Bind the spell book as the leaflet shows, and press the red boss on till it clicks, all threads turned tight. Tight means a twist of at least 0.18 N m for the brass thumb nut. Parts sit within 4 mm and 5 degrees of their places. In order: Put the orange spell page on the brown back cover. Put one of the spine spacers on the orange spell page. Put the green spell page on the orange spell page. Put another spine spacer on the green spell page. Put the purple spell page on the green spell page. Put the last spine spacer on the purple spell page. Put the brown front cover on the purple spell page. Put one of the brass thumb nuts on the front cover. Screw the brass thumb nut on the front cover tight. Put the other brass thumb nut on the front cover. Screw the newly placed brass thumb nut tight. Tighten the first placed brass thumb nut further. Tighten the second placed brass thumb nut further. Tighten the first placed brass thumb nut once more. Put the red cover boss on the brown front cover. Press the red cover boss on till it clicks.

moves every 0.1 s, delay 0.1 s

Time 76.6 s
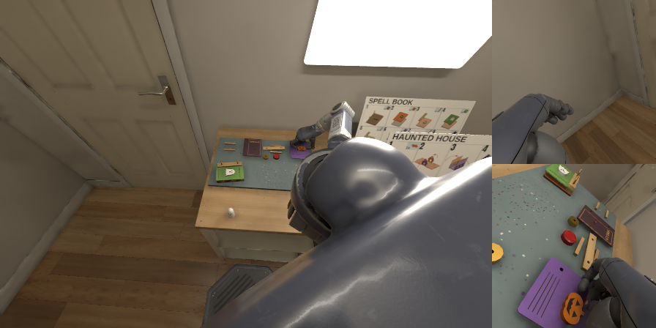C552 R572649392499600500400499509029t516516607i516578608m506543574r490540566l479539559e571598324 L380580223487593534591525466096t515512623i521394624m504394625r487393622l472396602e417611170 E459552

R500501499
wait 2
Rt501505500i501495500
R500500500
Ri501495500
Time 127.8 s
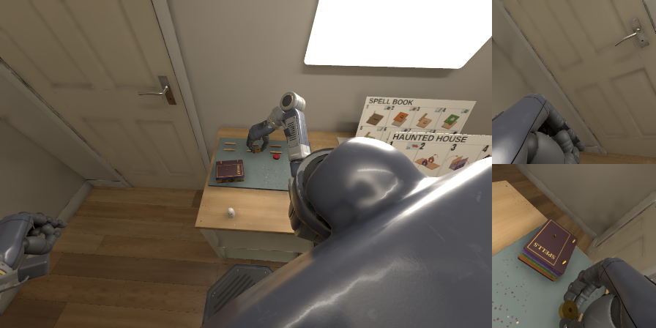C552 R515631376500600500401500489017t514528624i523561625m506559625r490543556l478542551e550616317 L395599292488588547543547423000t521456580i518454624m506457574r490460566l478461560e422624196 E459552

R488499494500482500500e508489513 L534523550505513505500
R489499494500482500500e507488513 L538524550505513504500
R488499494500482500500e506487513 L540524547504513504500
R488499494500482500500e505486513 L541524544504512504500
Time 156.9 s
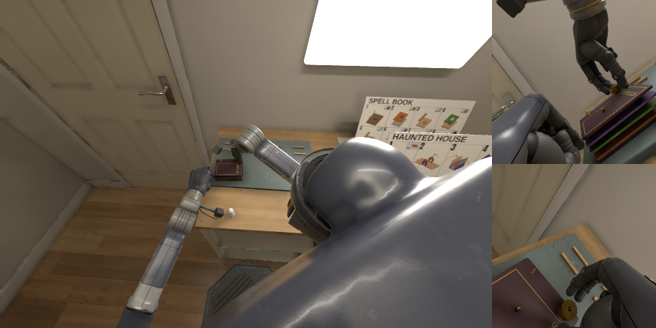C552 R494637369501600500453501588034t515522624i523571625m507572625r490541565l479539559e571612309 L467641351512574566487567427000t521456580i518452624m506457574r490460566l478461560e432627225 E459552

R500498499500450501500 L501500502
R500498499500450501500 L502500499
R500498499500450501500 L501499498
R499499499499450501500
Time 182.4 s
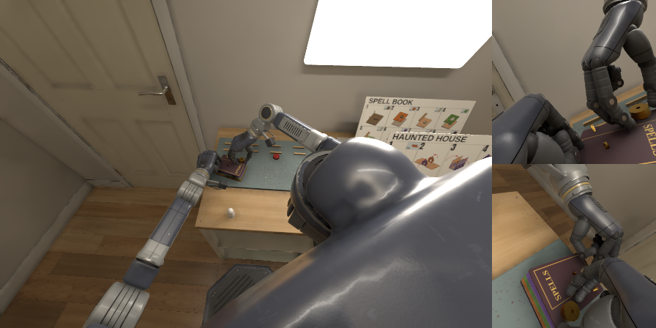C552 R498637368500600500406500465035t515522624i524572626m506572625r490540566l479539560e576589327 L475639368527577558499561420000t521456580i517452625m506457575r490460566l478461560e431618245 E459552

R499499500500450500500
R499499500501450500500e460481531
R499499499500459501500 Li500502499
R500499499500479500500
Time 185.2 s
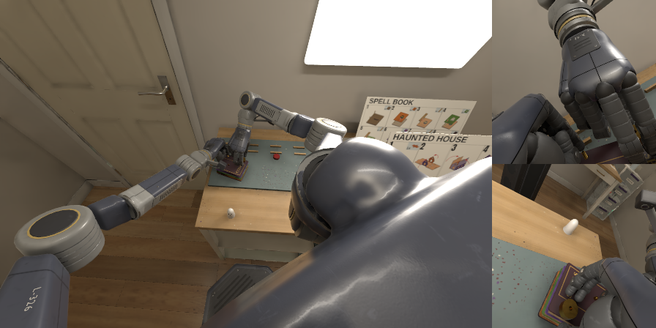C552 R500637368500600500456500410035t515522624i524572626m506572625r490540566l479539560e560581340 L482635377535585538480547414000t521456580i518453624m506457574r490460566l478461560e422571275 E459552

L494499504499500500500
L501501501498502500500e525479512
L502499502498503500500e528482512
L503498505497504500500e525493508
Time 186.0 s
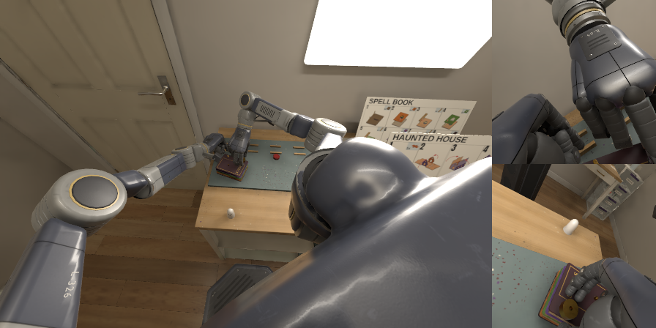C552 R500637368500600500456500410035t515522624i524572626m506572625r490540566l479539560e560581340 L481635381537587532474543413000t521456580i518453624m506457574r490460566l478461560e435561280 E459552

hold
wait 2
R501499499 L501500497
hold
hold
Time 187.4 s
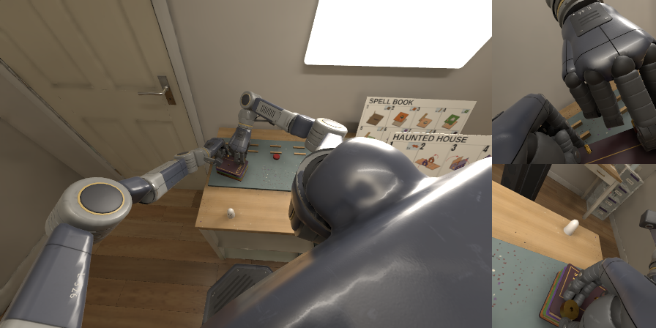C552 R500637368500600500456500410019t515529624i524563626m506565625r490540566l479539560e561581340 L481641380537587532474543413000t521456580i518453624m506457574r490460566l478461560e435566280 E459552

Rt501510497i499494498m500493498r500500498l500500498 L498499494e493502498
Rt501516495i498491497m500489497r500500497l501500497 L497499493e491502497
Rt501511497i498493498m500493498 L497499492e490502497
Rt500499501i499500500m501499500r500500502l501500501 L496500491e489502496
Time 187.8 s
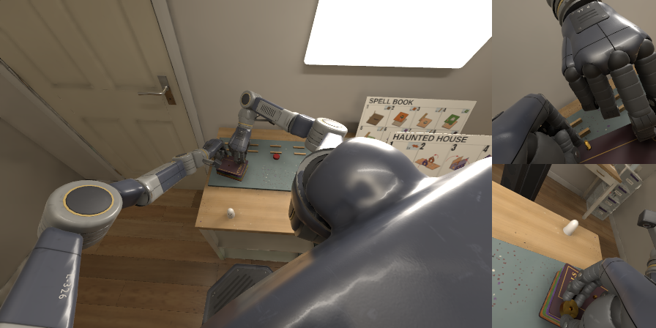C552 R500636368500600500456500410010t516535623i524559625m506563625r490540563l479539557e561581340 L480641378537587532475543413000t521456580i518451625m506456575r490460566l478461560e430567279 E459552

Rt500502500i499499500m500496499r500500501l500500501 L497499490e488502496
Rt501507498i499496499m500493497r500501498l500501499 L497500490i500501500e488501495
Rt501513496i498493498m500491497r500500497 L497500491e489501495
Ri498494498r500500497l501501498 L498500491e489501494
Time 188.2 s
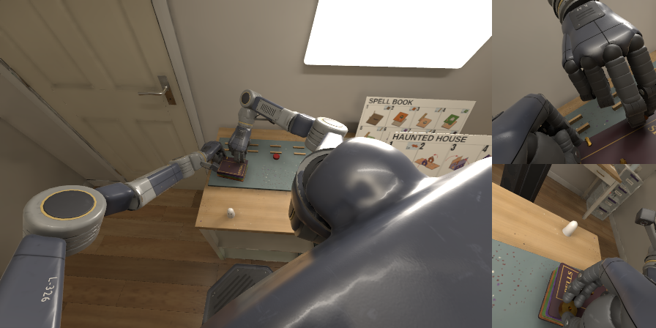C552 R500635369500600500456500410007t515539622i525559625m505563625r490541563l478540557e561580340 L478641375537587532474543413000t521456580i517451625m506456575r490460566l478461560e424568277 E459552

Rt501506498r500500497l501501498 L498500491e490502495
Rt501503500i498496499m501494498l501501498 L499499492e491502495
Rt501501500i498498499r500500497l500500498 L499499494
Rt501499501i498498500m501496499r500501497l500500498 L499499496
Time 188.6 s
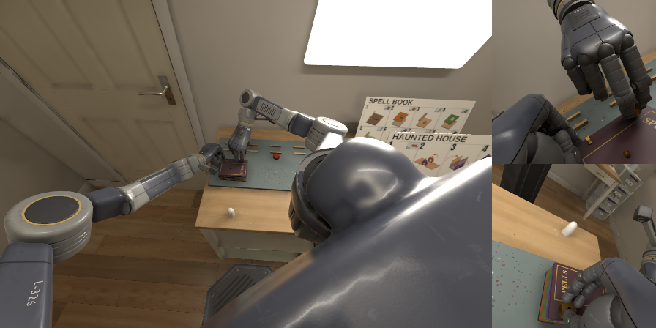C552 R500635369500600500456500410007t514539622i525559625m505563625r490541560l479541555e560580341 L478641373537587532474543413000t521456580i517452625m506456575r490460566l478461560e420569275 E459552

Rt501498501r499501498l500500498 L500500496
Rt501497501r499501500l500500499
Rt500497501i500499500m501497499r499500502l501499501
Ri500502500m501499500r500500503l501499502
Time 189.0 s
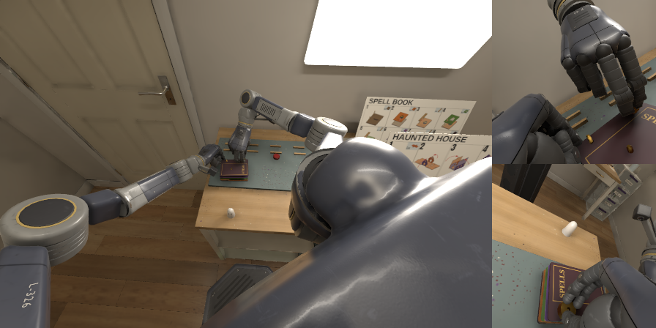C552 R500635369500600500456500410009t515536623i524559625m506562625r490541559l478541553e561580340 L477641372537587532474543413000t521456580i518452624m506456575r490460566l478461560e419569274 E459552

Rt500498501r500499503l501499503
Ri499500500r500499503
Rt500499500i500501500l501500502
Rr500500502 L500499500
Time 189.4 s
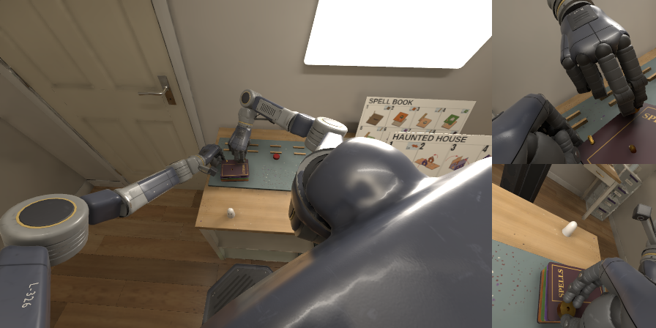C552 R500635369500600500456500410013t515532624i524560625m506562626r490540562l478540556e560580340 L478641372537587532474543413000t521456580i518453624m506457575r490460566l478461560e419569274 E459552

Rl500500502
L499499500
Rt501502500i499496500m500498499r500500501
Rt501504499i499494499
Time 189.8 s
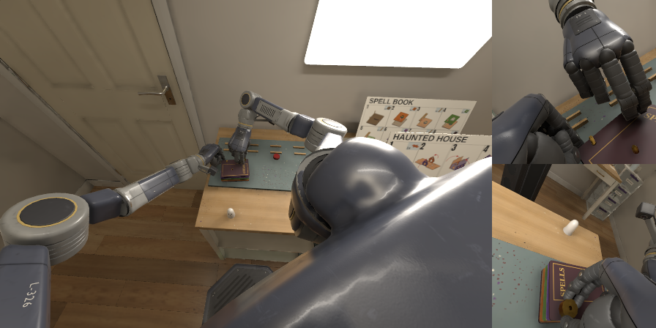C552 R500637368500600500456500410016t514531624i524563626m507562626r490541564l478540558e560581340 L477641372537587532474543413000t521456580i518453624m506457574r490460566l478461560e420569274 E459552

Rt501505499r500500499l501500498
R501500499500511500500t501505499i499495499
R501501499500531500500t501504499e524510485
R502501499501546500500
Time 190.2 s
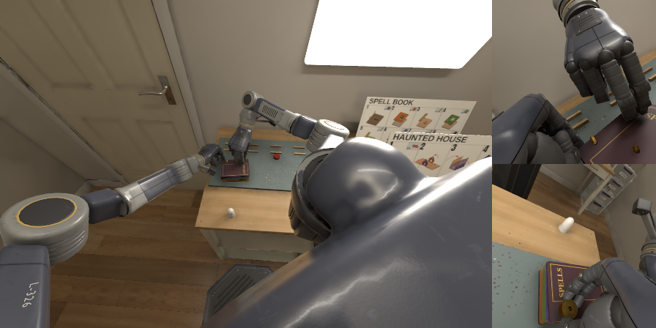C552 R500637368500600500438500421017t514530625i524563626m507562626r490540563l479540556e566583337 L477641372537587532474543413000t521456580i518453624m506457574r490460566l478461560e420569274 E459552

R502500498501550500500m500498500l500500501e538518468 L501499498
R501500498500551500500t503504500i499495499r500500501
R500500498500551501500t502503500i500500499m500499500e531514465
R500501498500550501500r500500501
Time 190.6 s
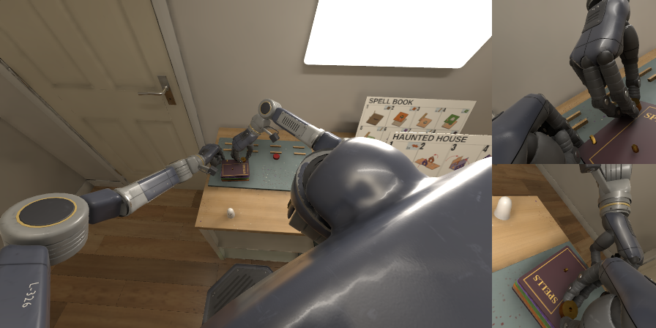C552 R500637368501600500401501485016t515530625i524560626m506563626r490540563l478540557e580590322 L477641372537587532474543413000t521456580i518453624m506457574r490460566l478461560e419569274 E459552

R500501497500549500500r500500501l501500501
R499500497500548500500
R499499497501546500500
R498499497501544500500i499496500m500498499
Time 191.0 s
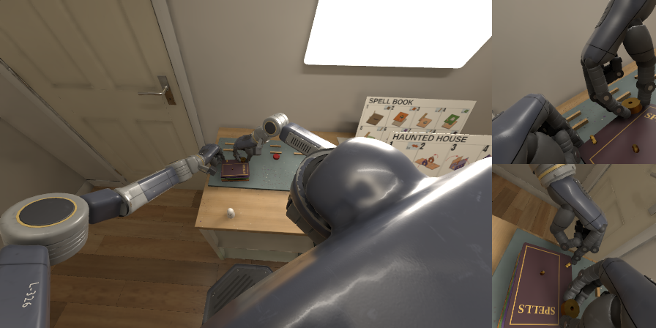C552 R500637368501600500416501554015t515532625i524562625m506562626r490540564l479540558e586594311 L477641372537587532474543413000t521456580i518453624m506457574r490460566l478461560e419569274 E459552

R498499498501545501500
R499499499500548500500
R499498499500549500500i500499500
R499499499501550500500e461523514
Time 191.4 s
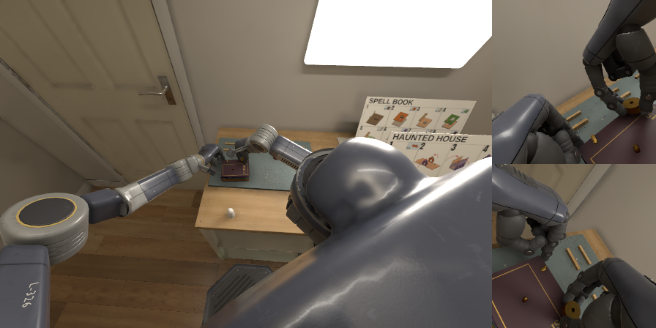C552 R500637368500600499471500596014t515531625i524559625m506562625r490540564l479540558e577606309 L477641372537587532474543413000t521456580i518453624m506457574r490460566l478461560e419569274 E459552

R499499499500551499500
R500499499500548499500
R500500498500530499500
R500500497
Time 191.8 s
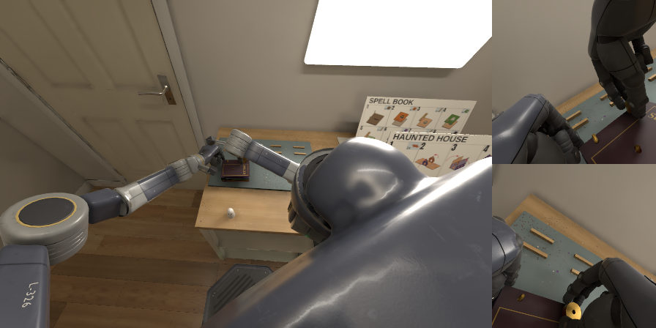C552 R500637367500600500533500594016t515530625i524559625m507563626r490540564l479540558e561612316 L477641372537587532474543413000t521456580i518453624m506457574r490460566l478461560e420569274 E459552

hold
hold
hold
hold
Rt500501500m500498500
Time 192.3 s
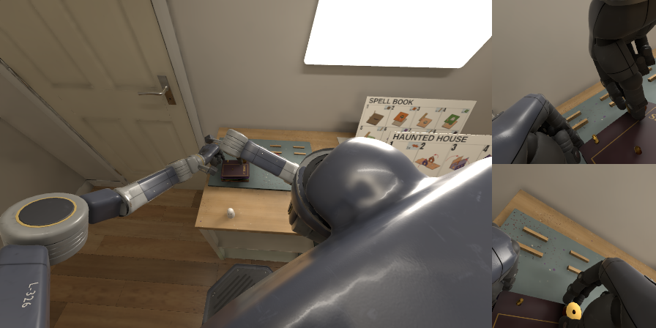C552 R500637367500600500534500594016t516530625i524559625m507565626r490540564l479540558e560612316 L477641372537587532474543413000t521456580i518453624m506457574r490460566l478461560e420569274 E459552

Rt501500500m500499500
Rt500498500i500502500m500501500
Rt500497500i500503500m500503500
Rt500496500i500505500m500504500
Rt500493500i500510500m500507499
Ri500510500r500500501l500500501
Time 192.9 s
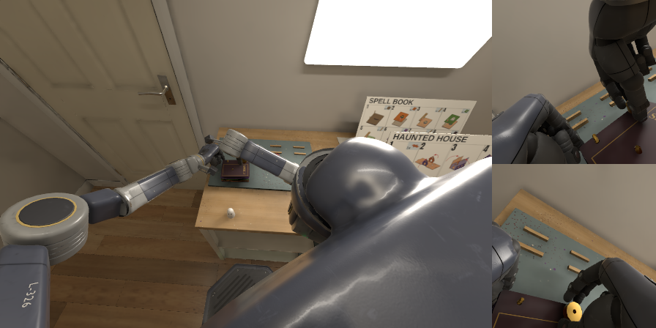C552 R500637367500600500534500594026t516525625i524564625m507569626r490540564l479540558e560612316 L477641372537587532474543413000t521456580i518453624m506457574r490460566l478461560e420569274 E459552

Rt499496499m500503499
Rr500500501
Rr500500501
R500499499 L500499499
L501499500
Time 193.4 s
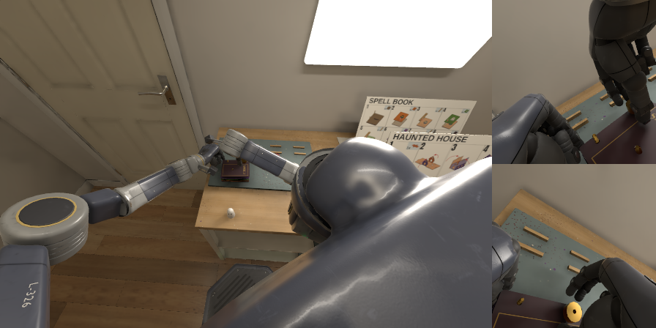C552 R500637367500600500534500594035t515521624i524571625m507573625r490540566l479540559e560612316 L477641372537587532474543413000t521456580i518453624m506457574r490460566l478461560e420569274 E459552

R502499498 L502499500
R505499496e505498499 L504499499
R505499496500490500500e515497494 L504499498
R503499498500471500500e531493486 L504499498
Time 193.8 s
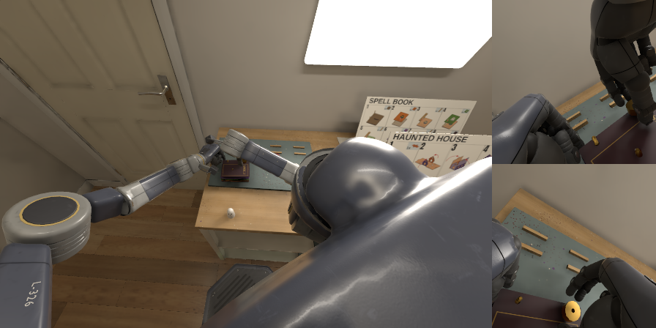C552 R501637367500600500532500595035t515521624i524572625m507573625r490540566l479540559e563612315 L479641372537587532474543413000t521456580i518453624m506457574r490460566l478461560e421569275 E459552

R502499498500457500500 L503499497
R501499498500453500500e542481483
R501499499500452501500 L500499497
R500499499500452501500
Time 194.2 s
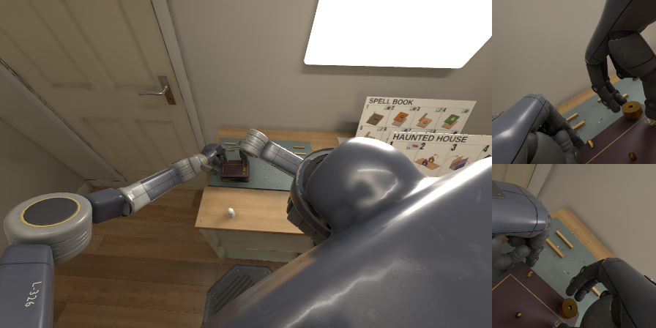C552 R502637367501600499471501596035t515521624i524572625m507573625r490540566l479540559e580604308 L479641372537587532474543413000t521456580i518453624m506457574r490460566l478461560e420569275 E459552

R500499499500453501500
R501499500500454501500 L500500498
R501498501501464501500
R499497500501481501500
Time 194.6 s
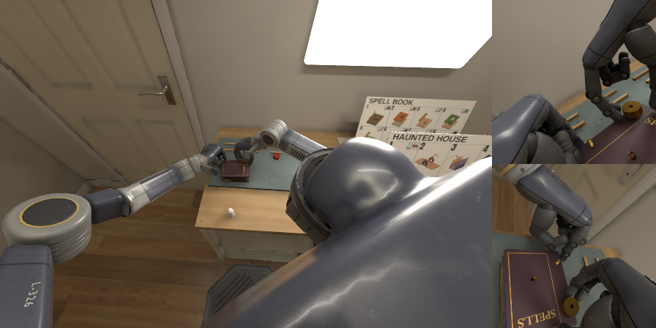C552 R502637367501600500417501556035t515521624i524572625m507573625r490540566l479540559e588592310 L479641372537587532474543413000t521456580i518453624m506457574r490460566l478461560e420570274 E459552

hold
hold
hold
hold
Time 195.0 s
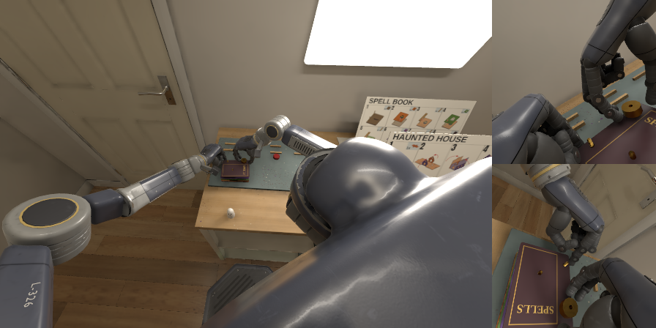C552 R502637367500600500412500547035t515521624i524572625m507573625r490540566l479540559e588592311 L479641372537587532474543413000t521456580i518453624m506457574r490460566l478461560e420570274 E459552

Rt500503500i500497500m500496500
Rt500511500i500489500m500489500
R500500499t500505499i500498499m500497499
Rt500501500i500498500m500498500
Rt500503500m500496500
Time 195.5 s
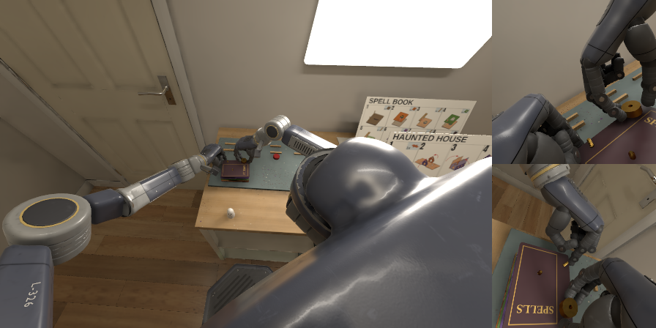C552 R502637367500600500412500547023t515528624i524566625m507566625r490540566l479540559e588592310 L479641372537587532474543413000t521456580i518453624m506457574r490460566l478461560e420570274 E459552

Rt500502500i500501500m500496500
Rt500503500i500501500m500495500
Ri500499500m499498499
Rt501507498i499495499m499496498r500500498l500500499
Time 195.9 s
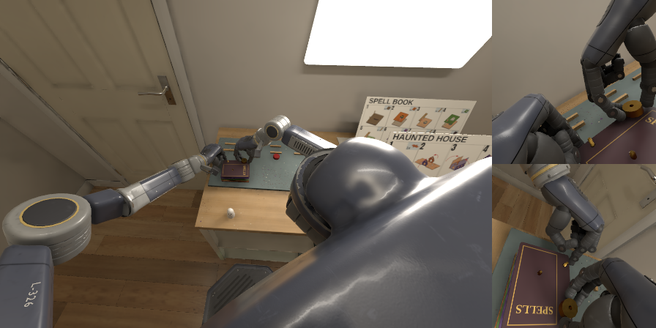C552 R502637367500600500412500547020t515529624i524567625m507563626r490540566l479540559e588592310 L479641372537587532474543413000t521456580i518453624m506457574r490460566l478461560e420570274 E459552

Rt501509498i499494499m499496498r500500497l500500497
Rt501509498m500495498
Rt501509498i500495499r500500497
Rt501511497i499494499m500495498r500500497l501500498
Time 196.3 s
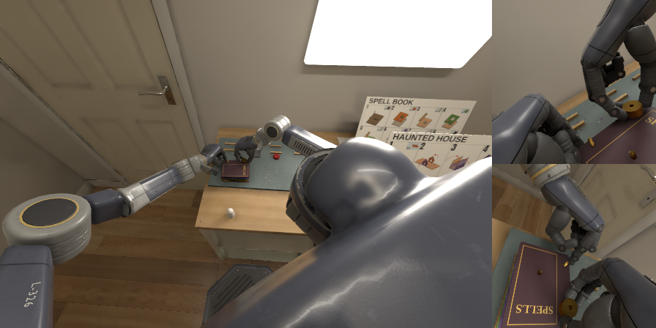C552 R502637367500600500412500547017t515531624i524565625m506562625r490540563l479540557e588592310 L479641372537587532474543413000t521456580i518453624m506457574r490460566l478461560e420570274 E459552

Rt501514496m500493498l501501498
R499499498500502500500i499494498r500500497l500501498
R499499498500514500500l500500498
R499500498500529500500t502514496r500501497l500500498
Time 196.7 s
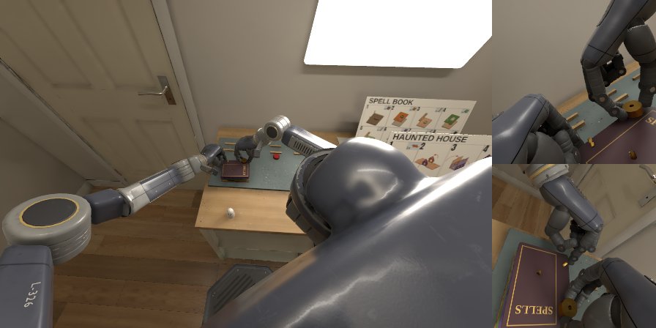C552 R502637367500600500416500555017t514531624i524564625m506561625r490540560l479540554e588593310 L479641372537587532474543413000t521456580i518453624m506457574r490460566l478461560e420570274 E459552

R499500498500536500500t502515495i499494498m500493497l500500498
R499499498500538500500t503518494i499493498m500492496l500501498
R498499498500538500500t503520493i499492498m500491496r499501498e479523502
R498499499501538500500i498491497
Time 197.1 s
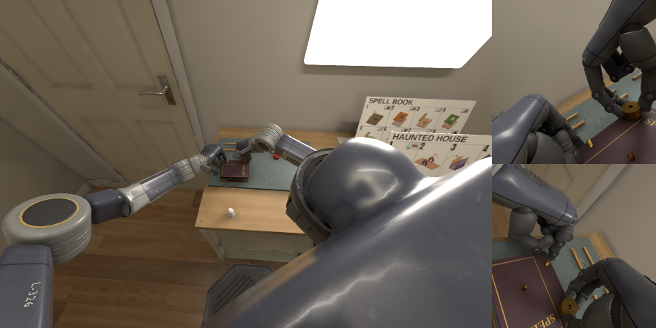C552 R502637367500600499458501591012t514534623i524564625m506559624r490541557l479541552e582602308 L479641372537587532474543413000t521456580i518453624m506457574r490460566l478461560e420570274 E459552

R499499499501538500500t503518494i498489497m499492497r500501499l500501499
R499499498500539500500t503515495i498488497m499493497r500502499e466518515
R499499499500539499500
R499498499500536499500t503515495i498490497
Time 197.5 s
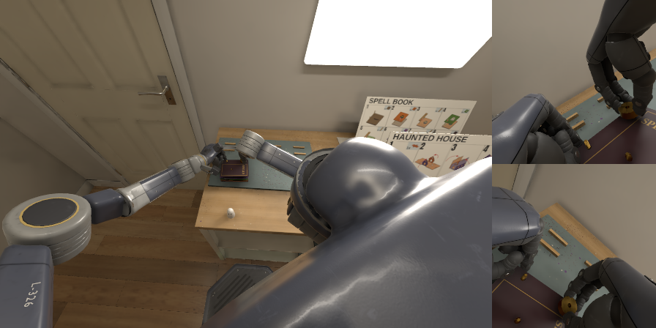C552 R501637367499600500514500599005t514539622i525563625m505554623r490543556l478542551e568610313 L479641372537587532474543413000t521456580i518453624m506457574r490460566l478461560e420569274 E459552

R500499498500523499500t502511497i498490497m500497499
R500502499500509499500t501508498i497488497m501500500l501500500
Rt501503500i498491498m501502501
Rt500501500i499495499m501502501
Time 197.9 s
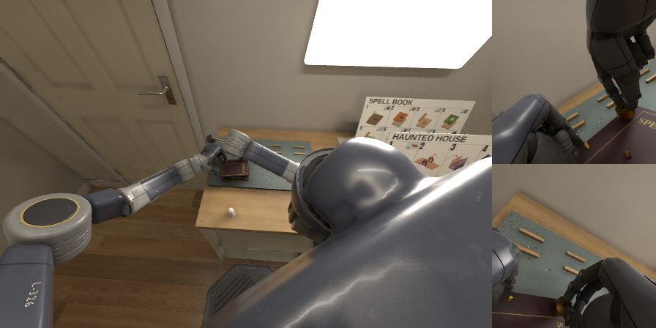C552 R501635367499600502535499594001t515541622i524562625m506554623r490543556l478542551e562611317 L480641372537587532474543413000t521456580i518453624m506457575r490460566l478461560e420570275 E459552

Rt500499500i499496499m500504501
Rt500498501i499497500m500501502r500499501l501499501
Rt500496501i500499500m500502501r500499503l501499502
R500503497m500500501r500498504l501499503
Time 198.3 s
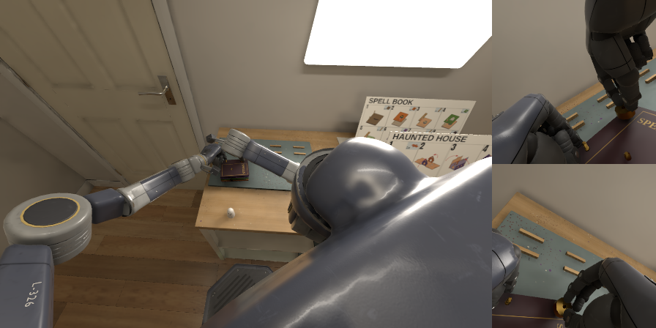C552 R501635367499600502535499594003t515539622i523560625m506556624r490543557l478541552e562611317 L480641372537587532474543413000t521456580i518453624m506457574r490460566l478461560e420570275 E459552

R500500497t500495501m500501500r500499504l501499503
R500497497t500495502r500499504l500499503
R500496497r500499503l500499503
Ri499500500r500499503
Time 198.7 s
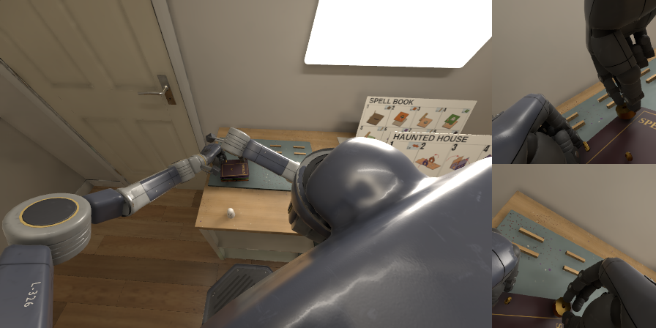C552 R501634366500600500534500594009t515535624i524561625m506557624r490541562l479540556e561611317 L479641372537587532474543413000t521456580i518453624m506457574r490460566l478461560e420569274 E459552

R500498498t500498501i500500501m500504501r500500502l500500502
Rr500500502l500500502
R500499499i500499500r500500502
Rt500499500r500500502l500500502
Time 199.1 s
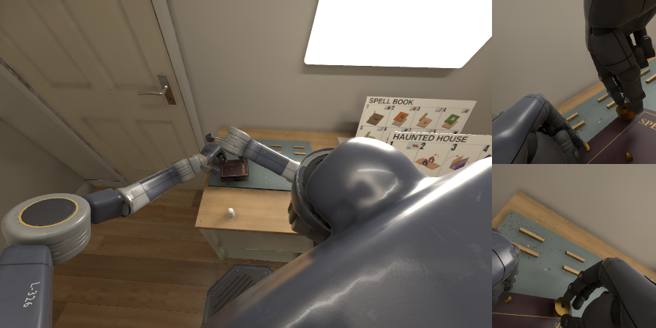C552 R501634367500600500534500594013t515533625i524561626m506561625r490541564l478539558e561611317 L479641372537587532474543413000t521456580i518453624m506457574r490460566l478461560e420569274 E459552

Rt500493500i500507500m500507500
Rt500488500i500513500m500512500r500499501
Ri500511500m500510500
hold
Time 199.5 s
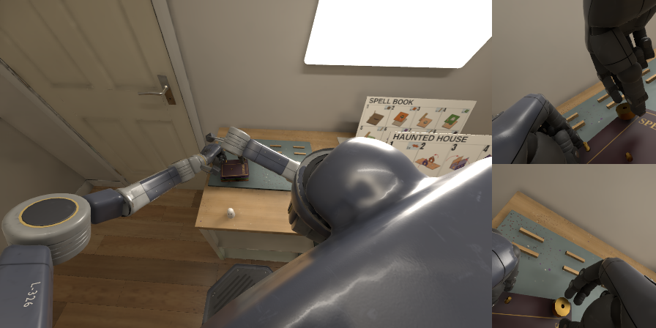C552 R501634367500600500534500594033t515523625i524571626m506571625r490540566l478540559e561611317 L480641372537587532474543413000t521456580i518453624m506457574r490460566l478461560e420569274 E459552

Ri500501500
hold
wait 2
R498499500
R495499502e496496507
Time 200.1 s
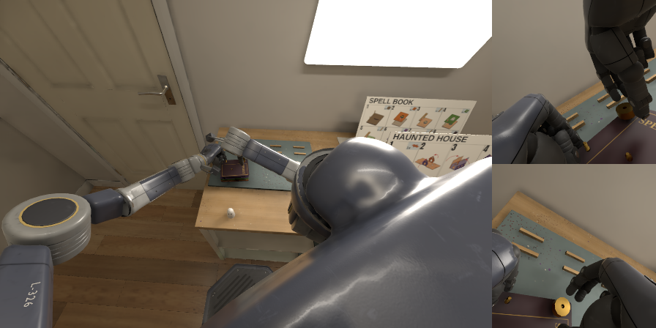C552 R501634367500600500534500594036t515521625i524573626m506572625r490540566l478540559e561611318 L479641372537587532474543413000t521456580i518453624m506457574r490460566l478461560e420569274 E459552

R495499502500491500500e506494503
R498499501500474500500e523493492
R501499499500462500500
R502499498500458500500e538487482
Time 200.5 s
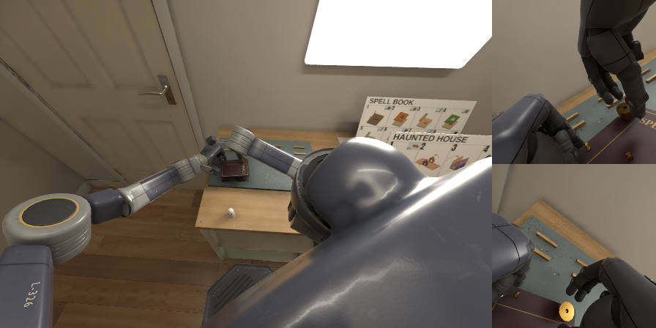C552 R500634368501600500501500600036t515521625i524573626m506572625r490540566l478540559e569608315 L480641372537587532474543413000t521456580i518453624m506457574r490460566l478461560e420570274 E459552

R501499499500457501500
R500499499500457501500
R500500499501468501500
R500503500501485501500
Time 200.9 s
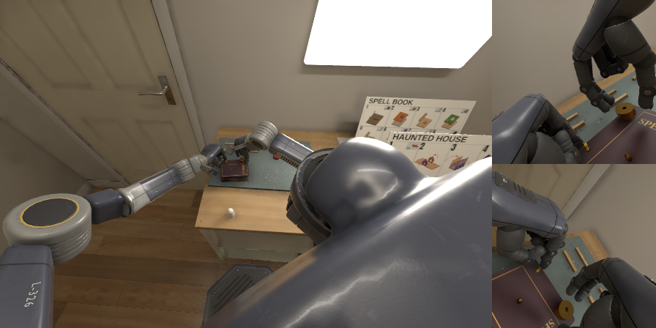C552 R500634368500600500446500584036t515521625i524573626m506572625r490540566l478540559e582601309 L479641372537587532474543413000t521456580i518453624m506457574r490460566l478461560e420570274 E459552

R500505499500496500500e503497500
R500505498
R500504499
R500503499
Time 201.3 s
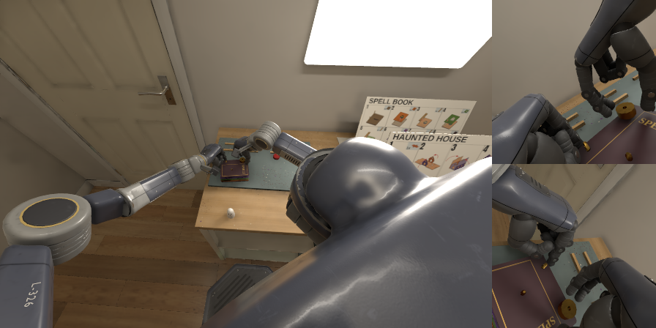C552 R500637368500600500443500582036t515521625i524573626m506572625r490540566l478540559e583601309 L479641372537587532474543413000t521456580i518453624m506457574r490460566l478461560e420570274 E459552

hold
hold
hold
R500500498t500510500i500490500m500491500
Rt501505499i500497499m500498499
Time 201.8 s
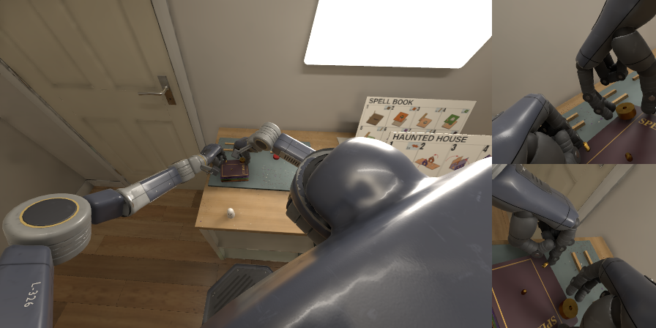C552 R500637368500600500443500582033t515522625i524571626m506571626r490540566l478540559e582601308 L479641372537587532474543413000t521456580i518453624m506457574r490460566l478461560e420570274 E459552

Rt501514497i499493498m500494498r500501498l501500499
Rt500506500i500500499m500495500r500501500l501500500
Rt500502501i500501501m500497501r500500501
Rt500495501i500502501m500497501
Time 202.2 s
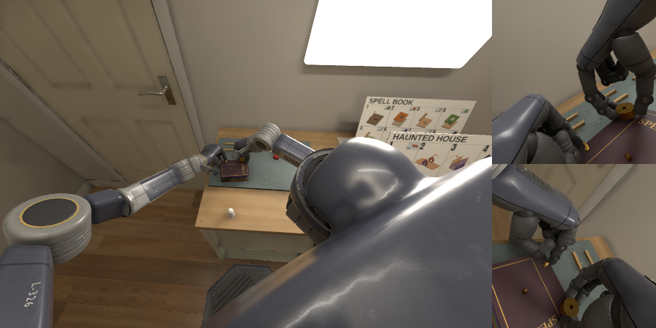C552 R500637368500600500443500582020t515531624i524567625m506564625r490540565l479540559e582601308 L479641372537587532474543413000t521456580i518453624m506457574r490460566l478461560e420570274 E459552

Rt501508497i500495499m500496498r500500499
R499500498500501500500t502519493i499489497m500491496r500500497l500500497
R499500498500509500500t500503500i500495500m500500501r499500500l500499500
R499499498500517500500t500504500i499498500m500498500r500500501
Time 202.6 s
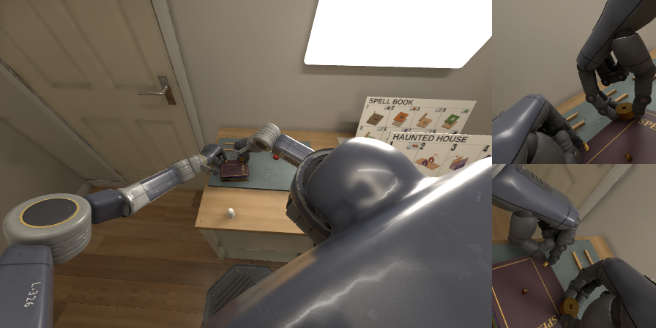C552 R500638368500600500448500585011t515536623i524563625m506560624r490540564l479539558e581602308 L479641372537587532474543413000t521456580i518453624m506457574r490460566l478461560e420570274 E459552

R500499498500521500500t501510497i499495499m500495498r500501498l500500499
R500499499500522500500t502516494i499493497m500492496r500500497l501500497
R499499499500521500500t502514495i499492498m500491497r500500497
R499499499501521500500t502515495i499492498m499491497r500500497l501501498e483509508
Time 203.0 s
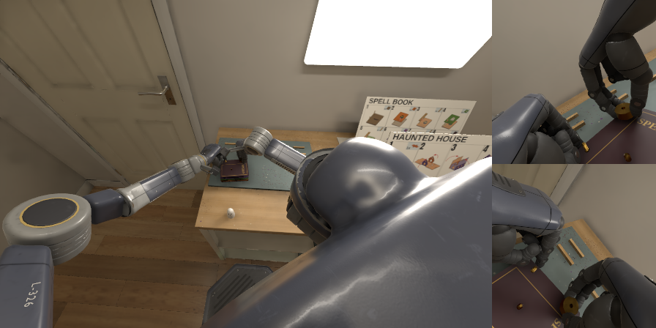C552 R500638368500600499477500597010t515536623i524563625m507560624r490540562l479539556e575608309 L479641372537587532474543413000t521456580i518453624m506457574r490460566l478461560e420570274 E459552

R499499498501522500500t503517493i499490497m499490496l500500498
R499499498500522500500t503519493r500500497l500500498
R499499499500521500500t503516494i498491497m500492497r500501497l500500498
R500499499500520499500t502512496l500501498
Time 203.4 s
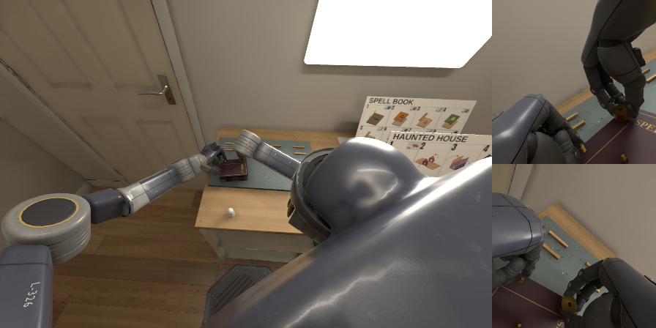C552 R500637368499600500510500600004t515540622i525565625m506554623r490541559l479539554e566612312 L479641372537587532474543413000t521456580i518453624m506457574r490460566l478461560e420569274 E459552

R500500498500512499500t502508498i497491498m501500500r500501497l500501498
R500501499500504500500t501505499i498491498m500501501
Rt501500500i499494499m500503502r500501498l500501499
Rt502500500i499495499
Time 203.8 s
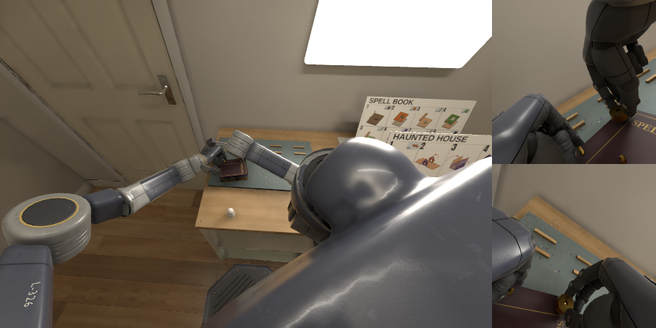C552 R500637368499600501521499598004t514540622i524565626m506554623r490542557l479540552e563613314 L480641372537587532474543413000t521456580i518453624m506457574r490460566l478461560e420569274 E459552

Rt502500500i499497499r500501500
Rt501501500i500499500m500499500r500500501
R499500498t500501500i500501500m500499499r500499500l500499500
Rt501500500i500501500m500501499r500499500
Rt501498499i500502499m500503499
Rt501497500i500503499m500505500
